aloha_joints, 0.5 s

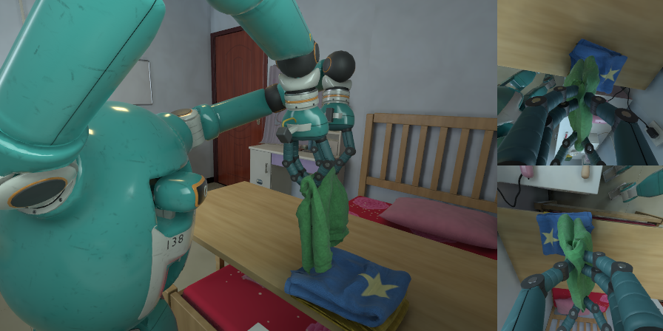R joints 142 43 -100 102 124 -63 -78, 407 45 1113, 14 17 -97, -91 40 -6, 4, tips 0 -14 146, 12 8 147, -12 7 147. L joints 106 69 -65 100 115 -93 -144, 454 158 1114, -2 -21 -98, 92 -39 7, 3, tips 0 13 146, 12 -9 146, -12 -6 147. Torso joints 464. Base. Camera 408 -506 1273, -22 95 -24, 97 23 1
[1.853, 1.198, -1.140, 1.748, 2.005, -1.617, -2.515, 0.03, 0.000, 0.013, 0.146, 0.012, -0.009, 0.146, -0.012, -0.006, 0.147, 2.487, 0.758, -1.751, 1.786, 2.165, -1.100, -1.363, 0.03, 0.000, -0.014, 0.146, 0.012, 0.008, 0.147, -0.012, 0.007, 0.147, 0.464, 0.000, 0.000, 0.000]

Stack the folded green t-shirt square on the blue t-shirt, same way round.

[1.850, 1.182, -1.171, 1.659, 2.061, -1.736, -2.672, 0.00, 0.000, 0.000, 0.140, 0.012, -0.002, 0.143, -0.012, 0.004, 0.143, 2.470, 0.694, -1.736, 1.730, 2.258, -1.084, -1.288, 0.00, 0.000, -0.002, 0.141, 0.012, -0.002, 0.143, -0.012, -0.004, 0.142, 0.464, 0.000, 0.000, 0.000]
